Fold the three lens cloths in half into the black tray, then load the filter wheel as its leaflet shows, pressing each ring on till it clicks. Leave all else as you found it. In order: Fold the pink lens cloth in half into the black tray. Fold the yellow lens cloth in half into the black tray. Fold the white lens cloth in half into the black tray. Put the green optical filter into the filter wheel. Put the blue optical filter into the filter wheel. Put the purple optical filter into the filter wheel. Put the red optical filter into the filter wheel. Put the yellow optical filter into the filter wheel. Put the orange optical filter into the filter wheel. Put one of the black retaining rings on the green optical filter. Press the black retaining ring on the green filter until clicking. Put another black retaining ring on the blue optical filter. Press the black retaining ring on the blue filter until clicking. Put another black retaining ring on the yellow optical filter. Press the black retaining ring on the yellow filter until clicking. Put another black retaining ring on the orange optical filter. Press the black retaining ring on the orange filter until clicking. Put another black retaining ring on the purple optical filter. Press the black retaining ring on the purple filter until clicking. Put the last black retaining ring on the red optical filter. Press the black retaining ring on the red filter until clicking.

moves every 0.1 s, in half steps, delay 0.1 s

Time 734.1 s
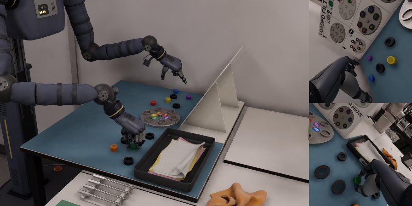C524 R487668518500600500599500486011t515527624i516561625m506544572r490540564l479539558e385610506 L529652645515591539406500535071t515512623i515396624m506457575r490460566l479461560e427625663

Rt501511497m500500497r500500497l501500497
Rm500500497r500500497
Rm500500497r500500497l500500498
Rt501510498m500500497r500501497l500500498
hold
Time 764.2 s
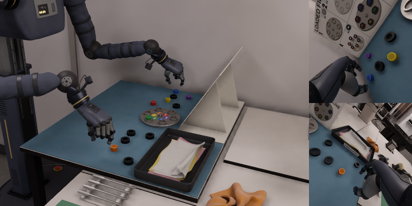C524 R460653503500600500594500465027t515518624i515576626m506544574r490541566l478539560e358604495 L531658648515591539406500535027t515483624i515425625m506457574r490460566l479461560e428624668

L502510504i500499500
L502510504i500499500
L502510501
L502512501
L502512501
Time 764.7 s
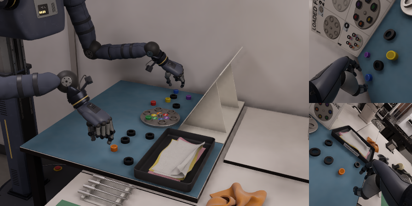C524 R460653503500600500594500465027t515518624i515576626m506544574r490541566l478539560e358604495 L531661649515591539406500535027t515482624i515424625m506457574r490460566l479461560e428624668

L500512503
L500510500
L500512500
L500512500
L500512503
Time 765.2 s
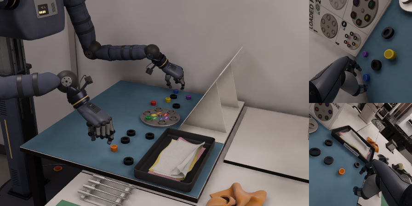C524 R460653503500600500594500465027t515518624i515576626m506544574r490541566l478539560e358604495 L532664649515591539406500535027t515482624i515424625m506457574r490460566l479461560e428624668

L502510501
L502510501
L500510500
L500510500
L500508500
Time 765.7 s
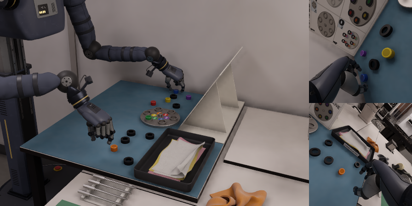C524 R460653503500600500594500465027t515518624i515576626m506544574r490541566l478539560e358604495 L532667650515591539406500535027t515482624i515424625m506457574r490460566l479461560e428624668

L500506500
hold
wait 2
L497500500t500495500i500505500
hold
Lt500495500i500505500
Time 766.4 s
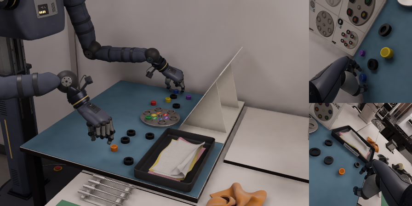C524 R460653503500600500594500465027t515518624i515576626m506544574r490541566l478539560e358604495 L531668650515591539406500535023t515480625i515427625m506457574r490460566l479461560e427624668

Lt500496500i500505500
Lt500496500i500505500
Lt500496500i500505500
Lt500495500i500505500
Lt500495500i500505500
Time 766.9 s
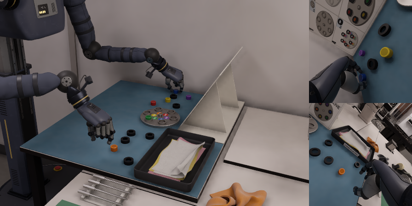C524 R460653503500600500594500465027t515518624i515576626m506544574r490541566l478539560e358604495 L531668650515591539406500535013t515474625i516434626m506457574r490460566l479461560e427624668

Lt500495500i500505500
Lt500497499i500503499
L500498500t500493498i501507498m500500498r500500498l500499498
L498490499t500490497i501510497m500500497r500500497l501500497
L498480499i501510497m500500497l501500497
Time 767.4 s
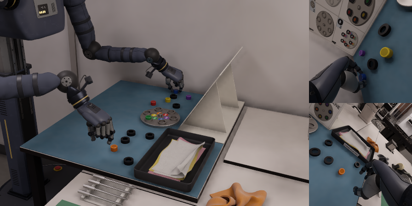C524 R460653503500600500594500465027t515518624i515576626m506544574r490541566l478539560e358604495 L531668650515591539406500535010t515471625i516436626m506457573r490460565l479461559e427624668

L498474496t501489497i501511497m500500497r500500497l501500497
L498474496m500500497r500500497
L498476490m500500497l500500498
L496478486500502500500m500500497r500500497l500500498
L493476478
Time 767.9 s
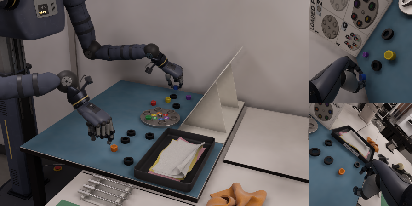C524 R460653503500600500594500465027t515518624i515576626m506544574r490541566l478539560e358604495 L531661648515591539406500535009t515471624i515436626m506456569r491460560l479461555e428624668

L491474471500502500500m500500497r499499497l500499498
L487474457500504500500e504500490
L484476446m500500497l500499498e510498501
L480478438500504500500e509500492
L478482431500504500500m500499498r500499499l500499499e512498486
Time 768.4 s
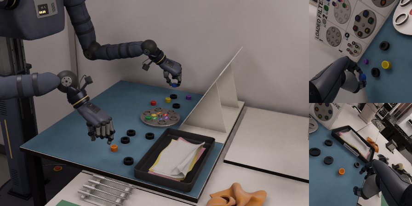C524 R460654503500600500594500465027t515518624i515576626m506544574r490541566l478539560e358605495 L528655637516591539407500538009t515470624i515436626m506456564r490459557l479460552e429624666

L478488425499504502500e515496486
L481494425500506500500e522494490
L482500423500506500500r500498499e523496486
L483500419500506500500e529492483
L485500415499508502500e533490478
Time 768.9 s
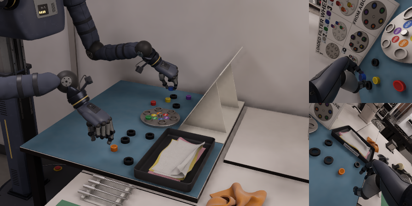C524 R460654503500600500594500465027t515518624i515576626m506544574r490541566l478539560e358605495 L522653617518591538409500542010t515470624i515436626m506455563r490457556l478459551e435623662

L486500413499508502500e540486476
L486502413500508500500e539486471
L489500416500506500500e541482469
L488500417499506502500e543480469
L488500420499508502500e545476470
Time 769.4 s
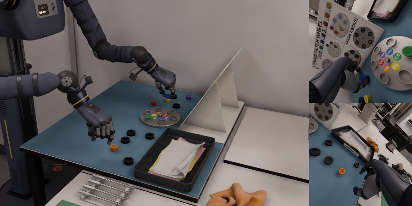C524 R460653503500600500594500465027t515518624i515576626m506544574r490541566l478539560e358605495 L519653594520591537412500548010t515470624i515436626m506455563r490457556l478459551e445618654

L488502426500506500500e536478465
L488502431500506500500e520484459
L488502438
L488500444497506500500
L488504450498506499500
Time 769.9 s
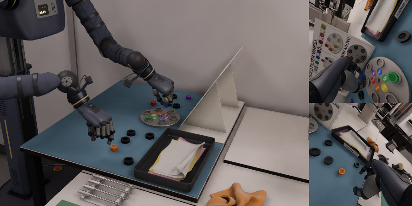C524 R460653503500600500594500465027t515518624i515576626m506544574r490541566l478539560e358605495 L516654575522591536415499553010t515470624i515436626m506455563r490457556l478459551e450614643

L488508453500506500500
L489510458500506500500
L489512467500506500500
L491514476
L493516483497504500500
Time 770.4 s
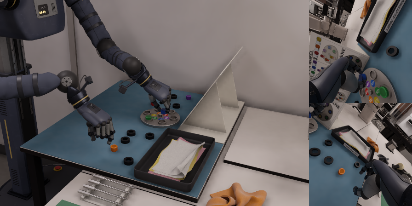C524 R460653503500600500594500465027t515518624i515576626m506544574r490541566l478539560e358605495 L513656564524591535418499557010t515470624i515436626m506455563r490457556l478459551e449613635

L497520492
L497520497
L498512499
hold
hold
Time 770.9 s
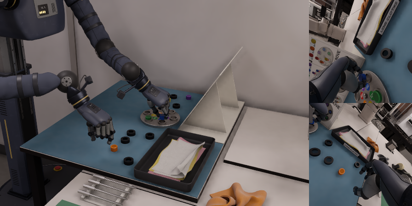C524 R460653503500600500594500465027t515518624i515576626m506544574r490541566l478539560e358605495 L512660562524591534419500558010t515470624i515436626m506455563r490457556l478459551e448613634

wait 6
L499502502
L497506503
L497510503
L499510502t500490498i502512497
L499510502
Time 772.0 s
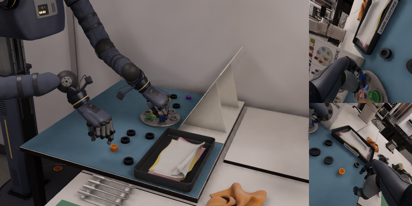C524 R460653503500600500594500465027t515518624i515576626m506544574r490541566l478539560e358605495 L512662563524591534419500558010t515470624i515436626m506455563r490457556l478459551e448614635

L499508502
L500508500
L500506500
L500504500
L500506500
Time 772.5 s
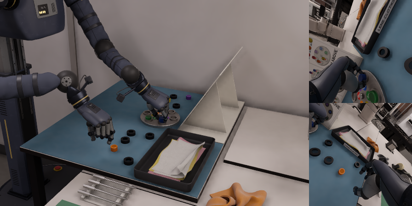C524 R460653503500600500594500465027t515518624i515576626m506544574r490541566l478539560e358605495 L512663563524591534419500558010t514471625i515437626m506455563r490457556l478459551e448614634

hold
hold
Lt503490497
hold
hold
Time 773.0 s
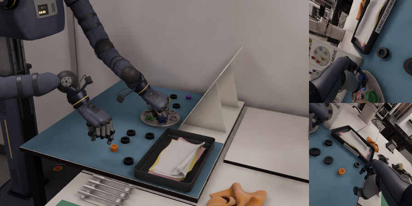C524 R460653503500600500594500465027t515518624i515576626m506544574r490541566l478539560e358605495 L512664562524591534419500558010t514471625i515437626m506455563r490457556l478459551e448614634

Lt501492498i501508498
Lt500498500i500502500
Lt500501500i500499500
Lt500502500i500498500
Lt500503500i500497500
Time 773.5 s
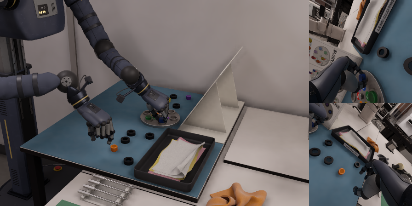C524 R460653503500600500594500465027t515518624i515576626m506544574r490541566l478539560e358605495 L512664563524591534419500558012t515473625i515435626m506455563r490457556l478459551e448614634

Lt500504500i500495500m500500501
Lt500510500i500487499m500502504r500501502l500501504
Lt500508500i500487499m500501507r500502506l500501503
L500500500i500494500m500501507r500502504l501502504
Lm500500506r500502506l501501504
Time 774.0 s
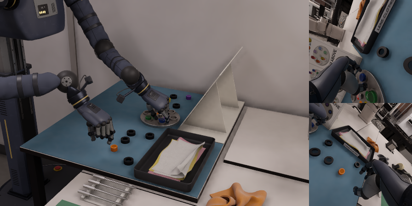C524 R460653503500600500594500465027t515518624i515576626m506544574r490541566l478539560e358605495 L512664563524591534419500558027t515482625i515422625m506457568r490458560l478460554e447614634

Li500503500m500500504r500501505l501501504
Ll500500503
Lr500500502
Lm500499501l500500501
L500498500r500500501
L500492500
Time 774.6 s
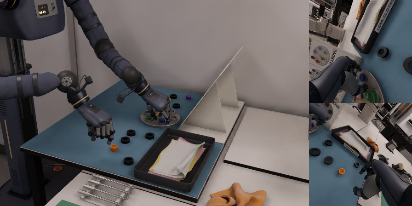C524 R460653503500600500594500465027t515518624i515576626m506544574r490541566l478539560e358605495 L512664563524591534419500558027t515483625i515424625m506457574r490460566l478461559e447614634

L500484500
L500476500
L502470501
L503466508497496503500
L507466514493494505500
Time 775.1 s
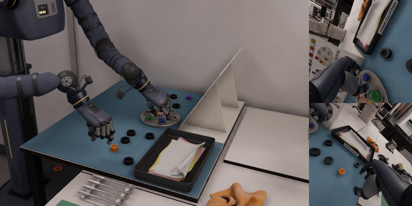C524 R460653503500600500594500465027t515518624i515576626m506544574r490541566l478539560e358605495 L512658563524591533419500558027t515483625i515424625m506456574r490460566l479461560e448614635

L510472522493494505500
L512478526493494505500
L510484522493496505500
L507490517e510498516
L503496508
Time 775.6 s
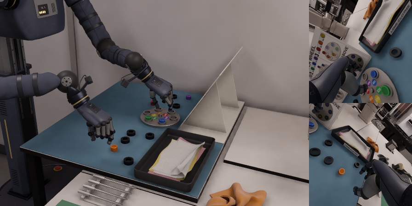C524 R460653503500600500594500465027t515518624i515576626m506544574r490541566l478539560e358605495 L514652568519594529416500554027t515483625i515424625m506456574r490460566l479461560e450614640

hold
hold
L502498501
L505498504499498502500
L514500515499498504500
L524502527498496506500e496504507
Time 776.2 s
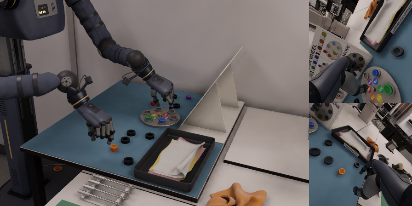C524 R460653503500600500594500465027t515518624i515576626m506544574r490541566l478539560e358605495 L516652570517594528415499553027t515483625i515424625m506456574r490460566l479461560e451614641

L537502540496496507500e492508509
L545504555492494509500e491508513
L556504570491494511500e493506517
L559506584489492509500e491508519
L560508595488490508500e491508522
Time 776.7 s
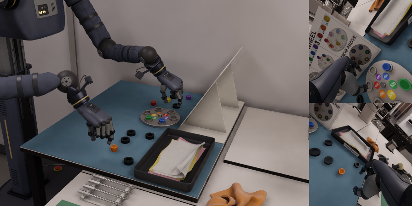C524 R460653503500600500594500465027t515518624i515576626m506544574r490541566l478539560e358605495 L528653586508597522413496549027t515483625i515424625m506456574r490460566l479461560e449616645

L558510607489490506500e490508523
L554512614489490504500e490508523
L547512616489488501500e489508522
L539512614489488501500e489508522
L531510604493490499500e491506519
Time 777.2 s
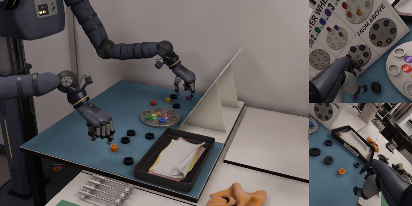C524 R460653503500600500594500465027t515518624i515576626m506544574r490541566l478539560e358604495 L540656612502599513409497541027t515483625i515424625m506456574r490460566l479461560e446618651

L521510591494492498500e491506516
L515506571494492498500e492504512
L510504549497494497500e496504507
L504502525e499502504
hold
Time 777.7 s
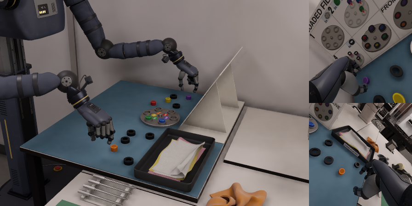C524 R460654503500600500594500465027t515518624i515576626m506544574r490541566l478539560e358605495 L545658631503600508406500535027t515483625i515424625m506456574r490460566l479461560e445619654

hold
L500500500
hold
L500502500
L502506501e502498507
L503514503e504498517
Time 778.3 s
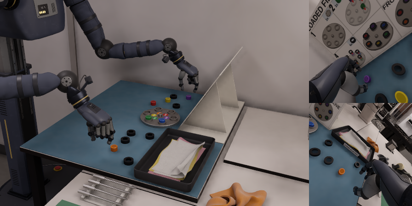C524 R460653503500600500594500465027t515518624i515576626m506544574r490541566l478539560e358604495 L545658632503600508406500535027t515483625i515424625m506456574r490460566l479461560e445619655

L505524504e506496527
L502530504e506496529
L502530501e504496525
L500528500
L500522500
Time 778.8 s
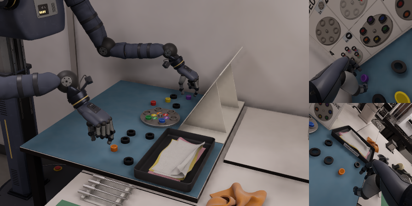C524 R460653503500600500594500465027t515518624i515576626m506544574r490541566l478539560e358604495 L546666632503600508406500535027t515483625i515424625m506456574r490460566l479461560e446618660

L500512500
L500506500
hold
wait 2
Lt501494500i500505500
hold
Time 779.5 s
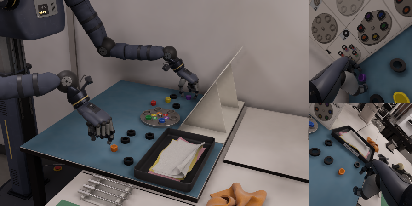C524 R460653503500600500594500465027t515518624i515576626m506544574r490541566l478539560e358604495 L546668632503600508406500535027t515482625i515425625m506456574r490460566l479461560e446618660

Lt500495500i500505500
Lt500495500i500505500
Lt500496500
Lt500495500i500505500
Lt500495500i500505500
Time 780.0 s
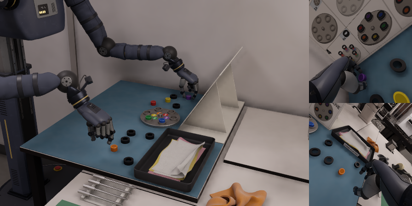C524 R460653503500600500594500465027t515518624i515576626m506544574r490541566l478539560e358604495 L546668632503600508406500535014t515474625i516433625m506456574r490460566l479461560e446618660

Lt500495500i500505500
Lt500499500i500501500
Lt500495498i500505498m500500499r500500499
Lt500491497i501509497m500500497r500500497l501500498
Lt500489497i501510497
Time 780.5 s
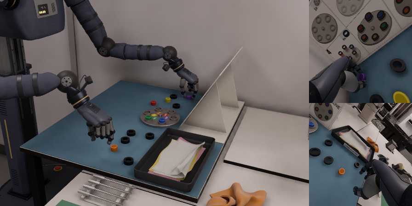C524 R460653503500600500594500465027t515518624i515576626m506544574r490541566l478539560e358604495 L546668632503600508406500535010t515471624i515436625m506456573r490460565l479461559e446618660

Lm500500497r500500497l501500497
Lt501490498m500500497r500500497
Lm500500497r500500497l501500497
Lm500500497r500500497
hold
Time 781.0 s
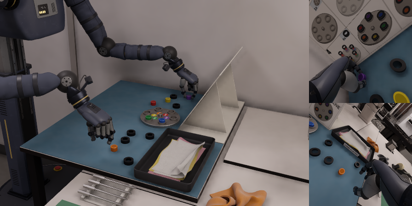C524 R460653503500600500594500465027t515518624i515576626m506544574r490541566l478539560e358604495 L546668632503600508406500535010t515471624i515436625m506456568r490460560l480461554e446618660

Lm500500497r500499497l500500498
hold
Lm500500497l500499498
hold
Lm500499498r499499499l500499499
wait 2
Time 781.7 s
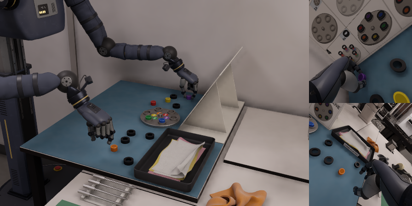C524 R460653503500600500594500465027t515518624i515576626m506544574r490541566l478539560e358604495 L546668632503600508406500535010t515471624i515436625m507455563r490459557l479460552e446618660

L498490499m500500499r500499499l500499499
L498482499
L498478499
L498480499
L500480497
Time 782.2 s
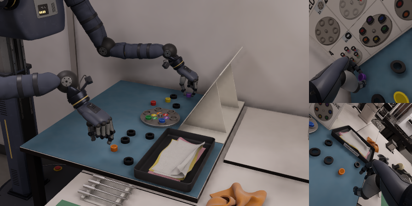C524 R460653503500600500594500465027t515518624i515576626m506544574r490541566l478539560e358604495 L546664632503600508406500535010t515471624i515436625m507455562r490458556l478459551e446618660

L500482494500502500500
L496484489500504500500
L492484482500506500500
L486484474500506500500
L482484466500508500500
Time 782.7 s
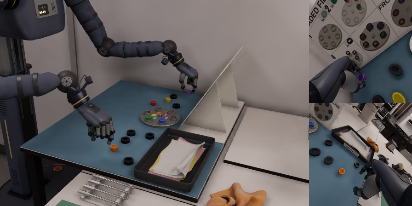C524 R460653503500600500594500465027t515518624i515576626m506544574r490541566l478539560e358604495 L544659628504600508408500539010t515471624i515436625m507455562r490458556l478459551e445618660

L477484456500508500500
L473484449500508500500e495504496
L469486441499510502500e497502503
L465488437500510503500e497502497
L464490431500510500500e501500498
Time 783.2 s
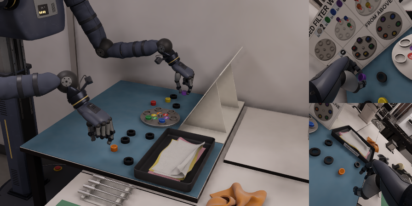C524 R460653503500600500594500465027t515518624i515576626m506544574r490541566l478539560e358605495 L537655614504600508411500546010t515471624i515436625m507455562r490458556l478459551e444619658

L467492431500510500500e501498496
L472496435500510500500e505496491
L474500432499510502500e512494492
L479502433499510502500e518492492
L483502434500510500500e522488490
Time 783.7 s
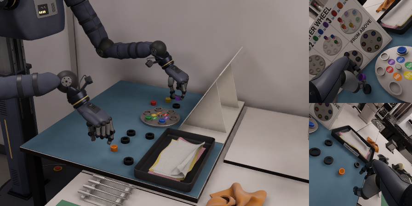C524 R460654503500600500594500465027t515518624i515576626m506544574r490541566l478539560e358605495 L529655596505600508416500554010t515471624i515436625m507455562r490458556l478459551e447618657

L484504433500510500500e523486486
L488504438500510500500e526484486
L489504445499508502500e520488483
L491504452497508500500e519488485
L492506458498508499500e519486490
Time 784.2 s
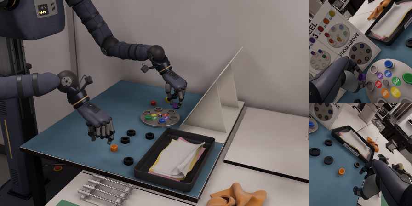C524 R460654503500600500594500465027t515518624i515576626m506544574r490541566l478539560e358605495 L526656580505600507421500561010t515471624i515436625m507455562r490458556l478459551e452614652

L494506468500506500500e516488490
L494506476500504500500e511492491
L496506480500504500500e510494495
L496506486500504500500e510494501
L496510489e507494501
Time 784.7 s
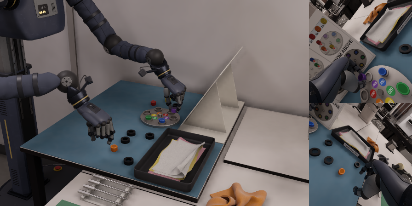C524 R460654503500600500594500465027t515518624i515576626m506544574r490541566l478539560e358605495 L524658573505600507424500564010t515471624i515436625m507455562r490458556l478459551e456612651

L497512492e503496500
L497514495e498500496
L498510496
hold
hold
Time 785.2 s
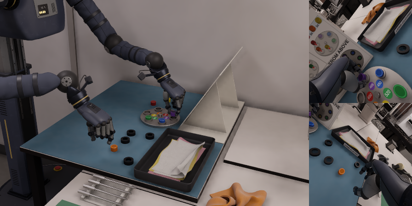C524 R460653503500600500594500465027t515518624i515576626m506544574r490541566l478539560e358604495 L524660572505600507424500565010t515471624i515436625m507455562r490458556l478459551e456611650

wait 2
L499502502
L502508501
L502510501
L500510500
L500508500
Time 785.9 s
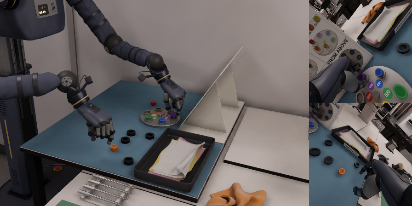C524 R460653503500600500594500465027t515518624i515576626m506544574r490541566l478539560e358605495 L524662572505600507424500565010t515471624i515436625m507455562r490458556l478459551e456611649

L500506500
L500504500
L500506500
hold
L500502500
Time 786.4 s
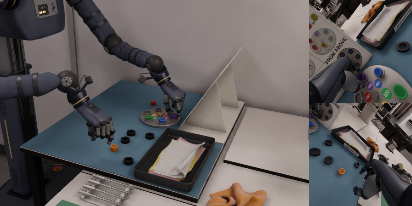C524 R460653503500600500594500465027t515518624i515576626m506544574r490541566l478539560e358605495 L524664572505600507424500565010t515471624i515436625m507455562r490458556l478459551e456612649

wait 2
Lt501493498i501507498r500499500
Lt500498499i500502499r500499500
Lt500501500i500499500r500501500
Lt500502500i500498500r500501500
Lt500503500i500497500
Lt500504500i500496500
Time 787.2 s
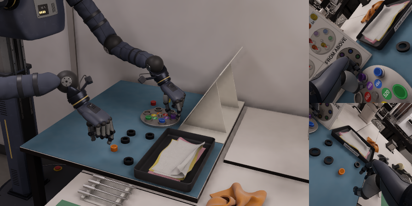C524 R460653503500600500594500465027t515518624i515576626m506544574r490541566l478539560e358605495 L524664572505600507424500565014t515473624i515433625m507455562r490458556l478459551e456612649

Lt500509500i500492500m500501505r500500503l500500503
Li500493500m500502507r500501504l500501503
Lm500501508r500501507l501502506
Lm500500506l500501503
Lm500500504r500501504l500500503
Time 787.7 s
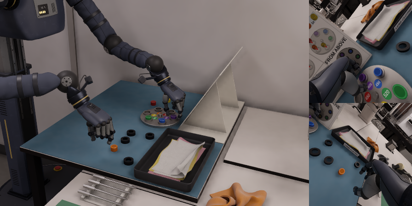C524 R460653503500600500594500465027t515518624i515576626m506544574r490541566l478539560e358605495 L524664572505600507424500565026t515482624i515425625m507457571r490459563l479461556e456612649

Lm500500503r500500502l500500502
Li500499500r500500502
Ll500500502
hold
L499494502l501500501
L499486502
L500476500
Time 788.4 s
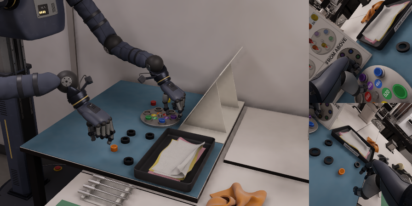C524 R460653503500600500594500465027t515518624i515576626m506544574r490541566l478539560e358605495 L524662572505600507424500565027t515482624i515424625m507457574r490460566l479460559e456612650

L500470500
L499468507500498500500
L495472514500496500500
L494480516500496500500
L495486514500496500500
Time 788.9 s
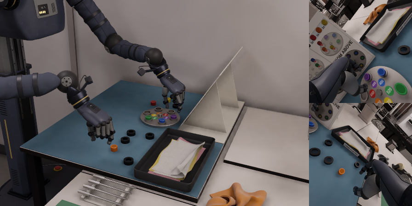C524 R460653503500600500594500465027t515518624i515576626m506544574r490541566l478539560e358605495 L523655574506600507422500563027t515482624i515424625m507457574r490460566l479460559e456612652

hold
hold
hold
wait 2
L495500503499500502500
L486502509496500502500e484512510
